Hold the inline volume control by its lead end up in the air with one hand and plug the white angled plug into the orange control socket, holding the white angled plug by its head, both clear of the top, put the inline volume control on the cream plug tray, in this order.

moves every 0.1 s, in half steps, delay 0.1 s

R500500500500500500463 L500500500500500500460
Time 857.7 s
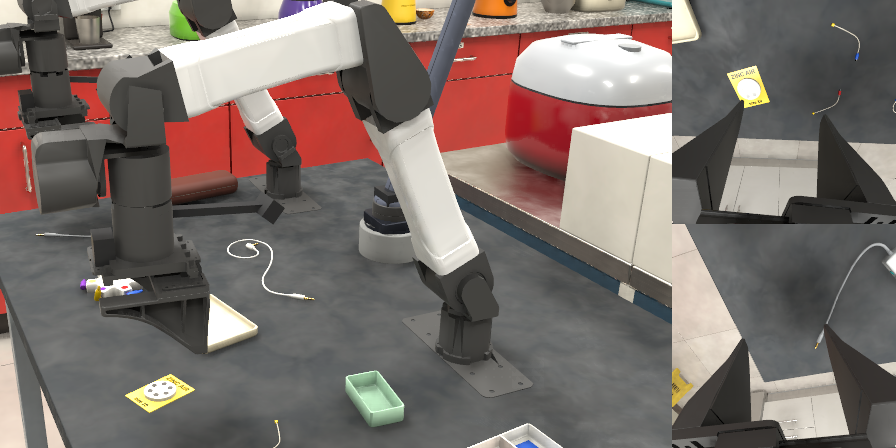C523 R401610577503600501542500409075 L464612443502600501542500409075

R505500495500498500500 L501500516500504500460
R513502486498494502500 L503500543500508502462
R522504475497490504500 L507500578501514504500
R531504463495484505500 L508498607501520506500
R534504455495482507500 L508500623501524508500
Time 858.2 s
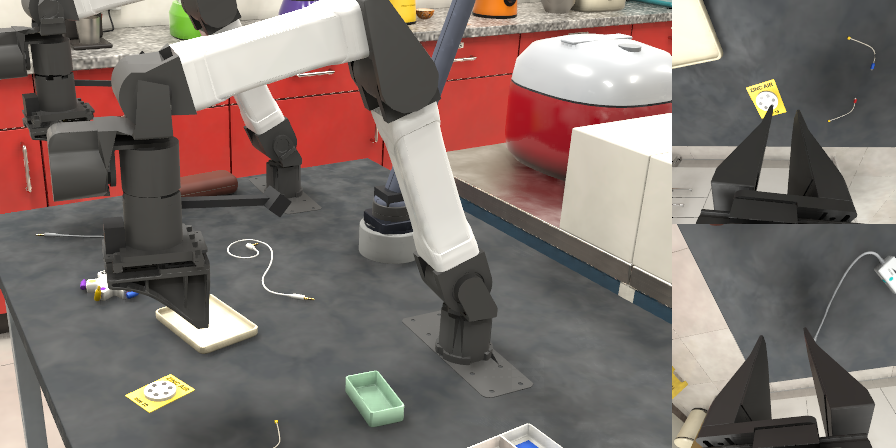C523 R405612572502600499548499412038 L465613457500600502533502406022

R534504455495480507500 L507502625501524508500
R536506455493478507500 L511504628501526506500
R534506457493478507500 L511506628501528506500
R533508459493478507500 L510506630501530508500
R531510459493476507500 L510504630501530508500
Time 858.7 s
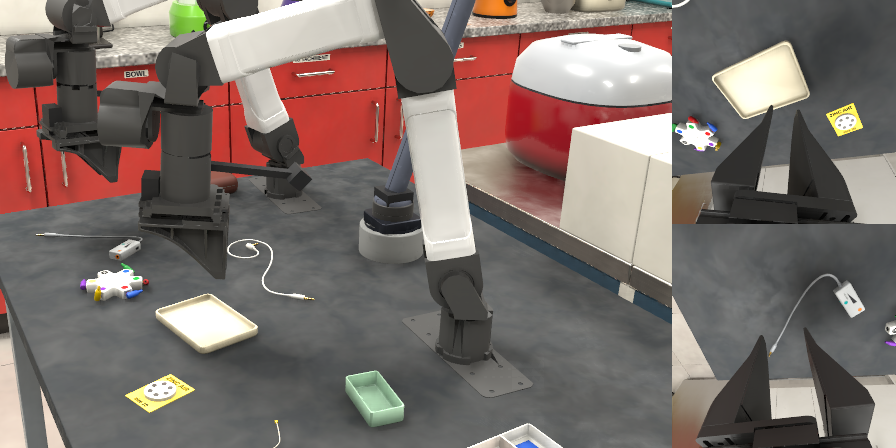C523 R412613562497600495562498421038 L466614485495600503512504401022

R529512462493476507500 L511506628503532509500
R526512464493476507500 L511508626503536509500
R524512468493476507500 L511514626500538510500
R521514471493476507500 L509516627500542510500
R520516475492476509500 L507518629500546510500
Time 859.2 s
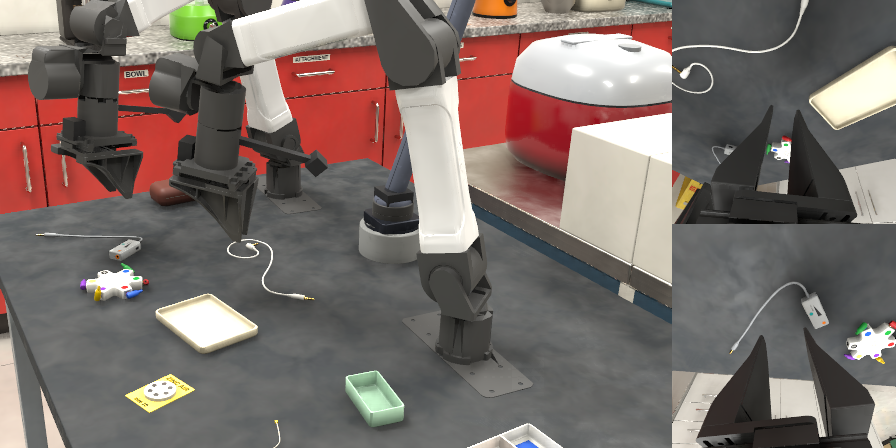C523 R419617554493599489576498435038 L469616517488599508481505402022

R518516479490476509500 L506520623502550512500
R516516480491476507500 L506522609502554514500
R511518484493476507500 L505524592502556514500
R508516487493478507500 L502522569502550512500
R506514491495480505500 L501520545500542510500
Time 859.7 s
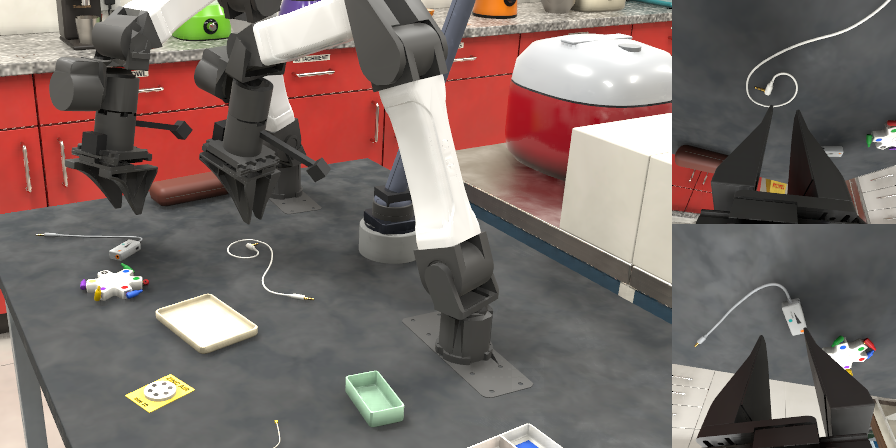C523 R422622549490598481588499452038 L470621544483597516440503420022

R503512494495486503500 L499518528501530508500
R503512494 L499520516501518506500
R505510497 L501518508
hold
L502506502
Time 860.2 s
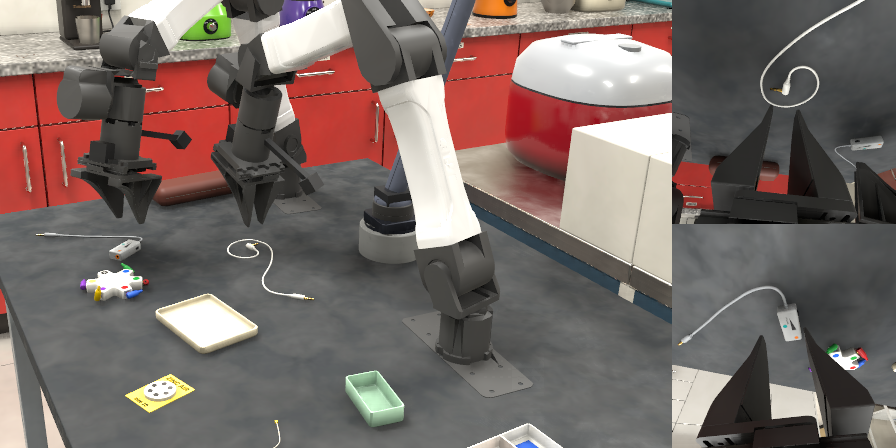C523 R423625548490597479591500458038 L470625549481596520427500432022

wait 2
R503506494498498498500 L504512501500500498500
R504518489495498493500 L507524497500494498500
R506530487495498491500 L509534497499492496500
R506538491497500491500 L509538497499492496500
R503536496499500496500 L504532501
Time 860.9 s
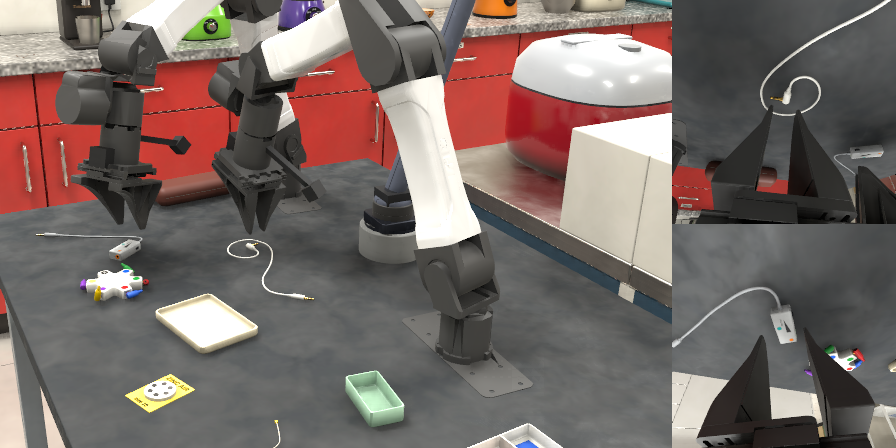C523 R423627547493597476591496459038 L471628548482596519429501429022

R500530498 L502526500
R500518500 L500518500
L502512500
hold
hold
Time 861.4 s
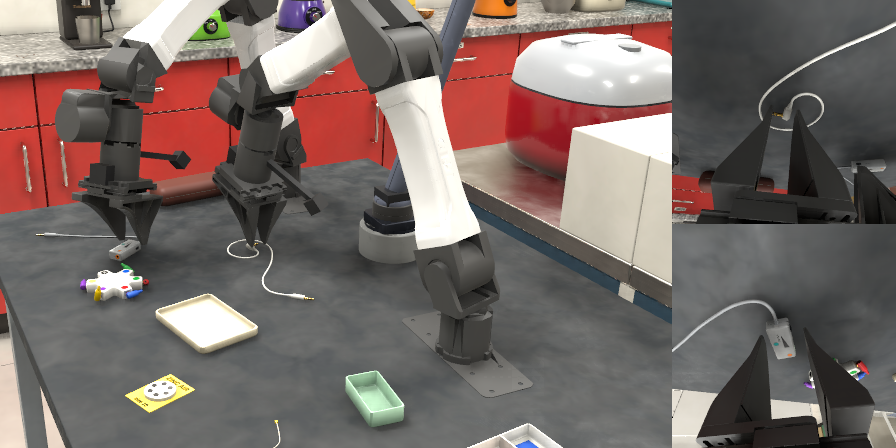C523 R424632546495597476591495459038 L471633549482596519430501428022

R499510504 L499510496
R499512506 L499514494
R499514506 L499518494
R499516504 L497520493
R500516502 L499516496
R500512500 L498510498
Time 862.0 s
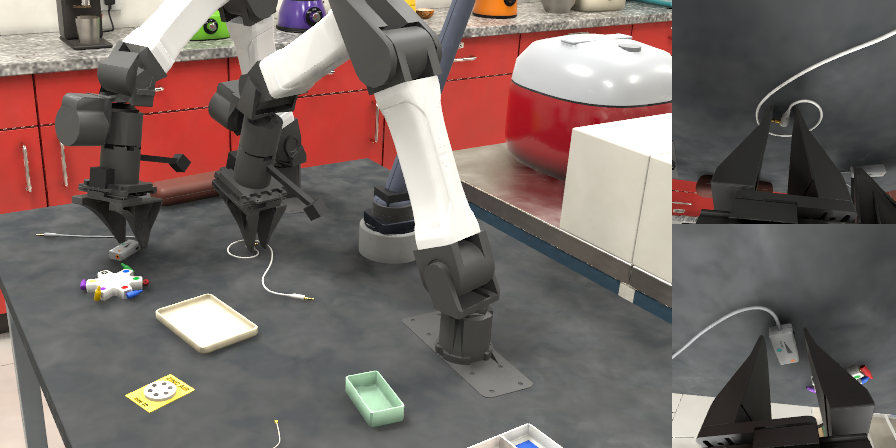C523 R423634547495597476591495459038 L471635548482596519430501428022

hold
hold
R500504502
L498512498
R500506502500500498462 L498512498500500500478
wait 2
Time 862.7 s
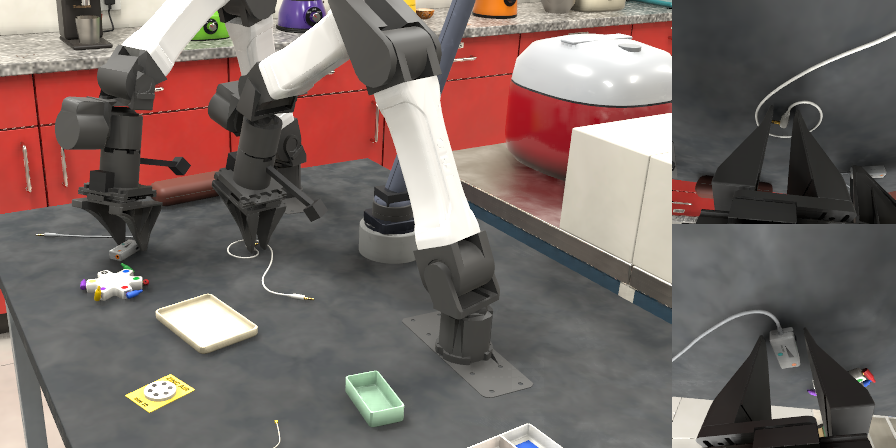C523 R423635547495597476591494459034 L471635548482596520431502428011

hold
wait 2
R502482500 L493484491
R502458498496498497500 L489456484497500504500
R505436497485496491500 L474422473503498519500
R510424491472492483500 L457400466508498536500
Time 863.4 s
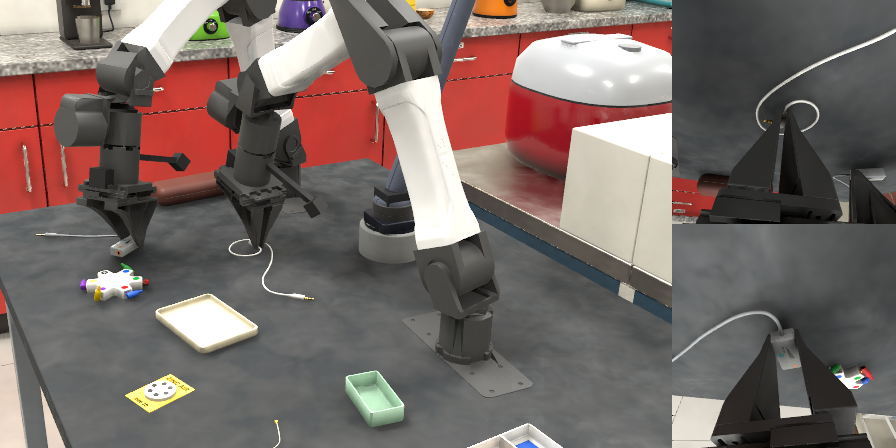C523 R424633547496597476591493459022 L471632547483597519430502428006

R514420490465490478500 L446394458512498551500
R516422489461490477500 L442402450513496555500
R522428488461490477500 L440414437511496555500
R527430486461488477500 L434420432511496555500
R529434485461488477500 L434424432511496557500
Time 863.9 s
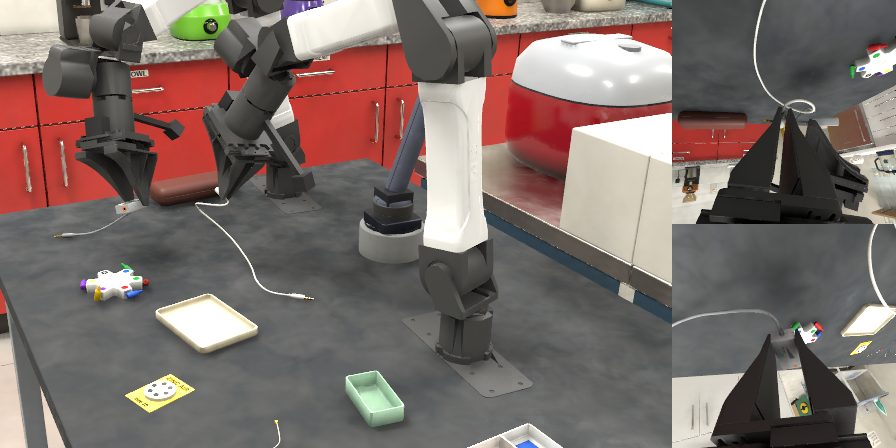C523 R428614545518584449589464473022 L456607534443578527437480425006

R531436483461490477500 L432428434513496557500
R537438484461490477500 L434434436513496557500
R539442484463490478500 L439442441511496557500
R537452486469490481500 L449452451511496557500
R532464489478494486500 L458462462511496555500
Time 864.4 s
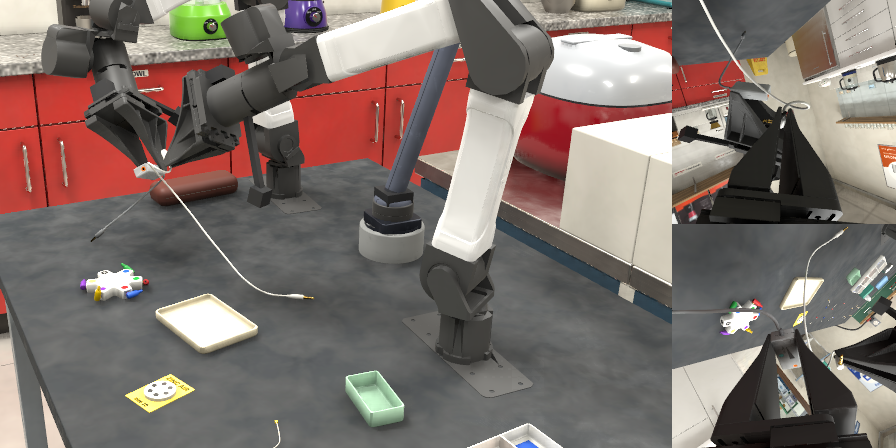C523 R436601541537561430582443494022 L441592520415543531452463420006

R530474493487496492500 L471472477510498548500
R521480495 L484482487508498538500
R515486494 L492490499506498525500
L497500508504500515500
hold
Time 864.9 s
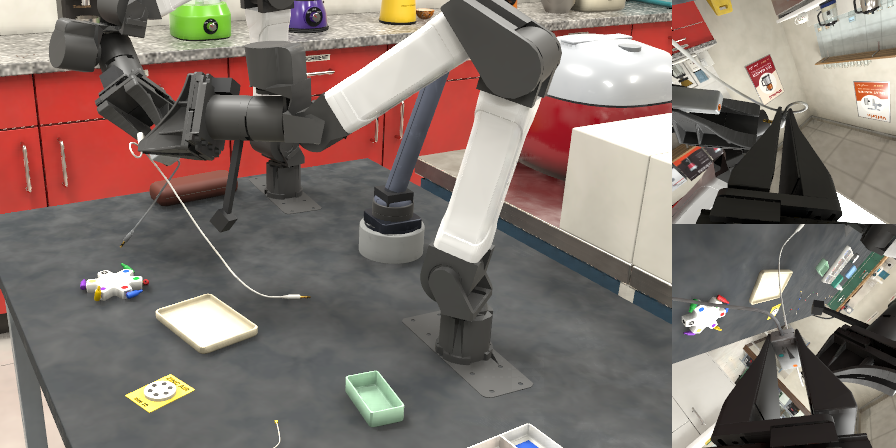C523 R442595539543551426578438502022 L435586516405508531469456416006

L502506502
hold
hold
hold
hold
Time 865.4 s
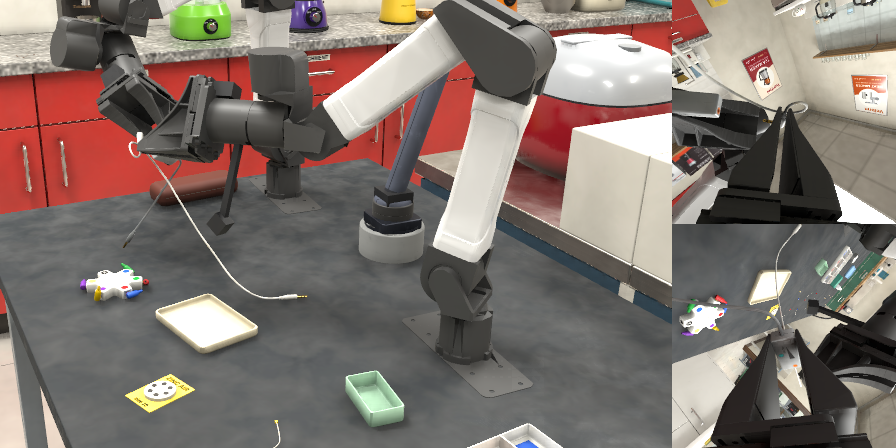C523 R442595539543551426578438502022 L435586516405505531470456416006

hold
hold
hold
hold
hold
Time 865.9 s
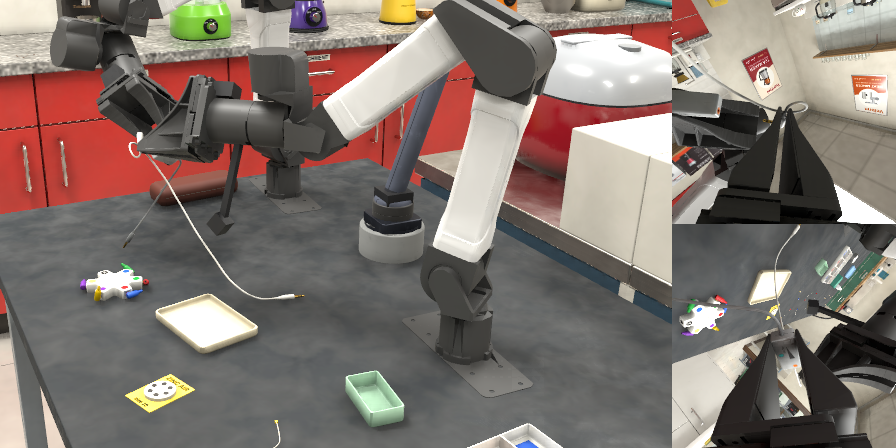C523 R442595539543551426578438502022 L435586516405505531470456416006

hold
hold
hold
hold
hold
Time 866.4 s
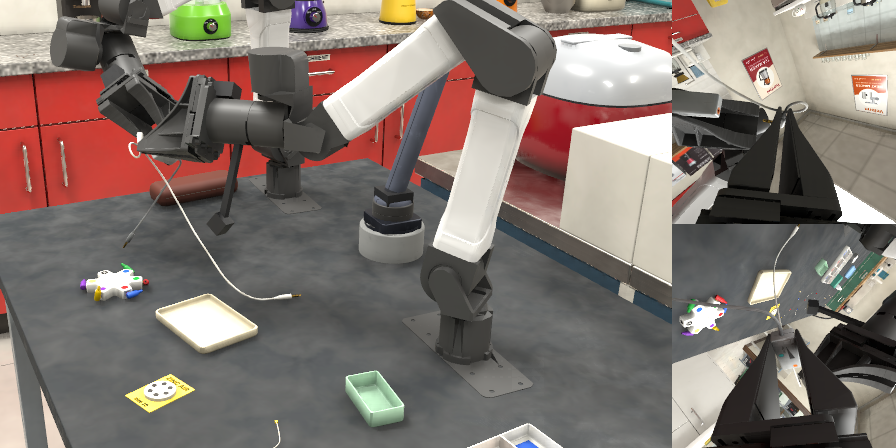C523 R442595539543551426578438502022 L435586516405505531470456416006

hold
hold
hold
hold
hold
